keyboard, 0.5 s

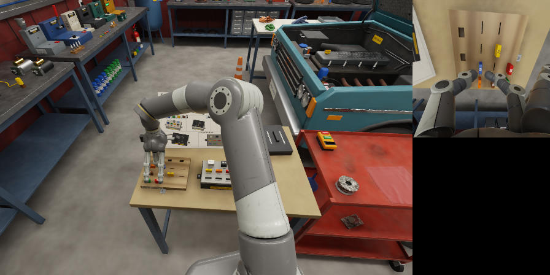R -213 705 574, 1 100 -3, -6 -3 -100, 15, tips 0 -20 176, 30 124 157, 0 18 178, -30 124 158. Camera 791, 0 70 72, 100 0 0

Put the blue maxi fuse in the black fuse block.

> a4 f28 x1
